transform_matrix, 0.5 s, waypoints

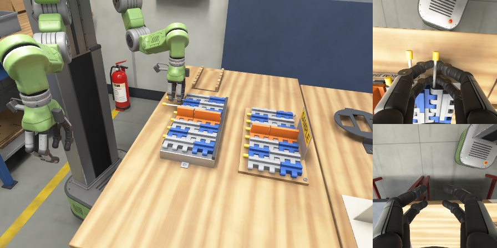R 343 -475 972, 0 0 -100, -25 97 0, 31, tips 19 -24 147, 18 24 147, -18 23 147, -18 -24 146. L 411 42 896, 0 0 -100, -28 96 0, 1, tips 18 9 147, 18 -8 147, -18 -9 147, -18 8 146. Base. Camera 877 -775 1434, -37 73 -58, 88 47 3
right matrix: -0.968 -0.250 -0.001 0.343 -0.250 0.968 -0.003 -0.475 0.002 -0.003 -1.000 0.972; gripper: 0.031; thumb: 0.019 -0.024 0.147; index: 0.018 0.024 0.147; middle: -0.018 0.023 0.147; ring: -0.018 -0.024 0.146
left matrix: -0.960 -0.281 -0.002 0.411 -0.281 0.960 0.000 0.042 0.002 0.000 -1.000 0.896; gripper: 0.001; thumb: 0.018 0.009 0.147; index: 0.018 -0.008 0.147; middle: -0.018 -0.009 0.147; ring: -0.018 0.008 0.146
base: 0.000 0.000 0.000

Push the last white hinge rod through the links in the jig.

right matrix: -0.968 -0.250 -0.001 0.343 -0.250 0.968 -0.004 -0.475 0.002 -0.003 -1.000 0.972; index: 0.018 0.023 0.146; ring: -0.018 -0.023 0.147
left matrix: -0.959 -0.282 -0.002 0.410 -0.282 0.959 0.000 0.041 0.002 0.001 -1.000 0.896; gripper: 0.010; thumb: 0.018 0.014 0.147; index: 0.018 -0.014 0.147; middle: -0.018 -0.014 0.147; ring: -0.018 0.014 0.147
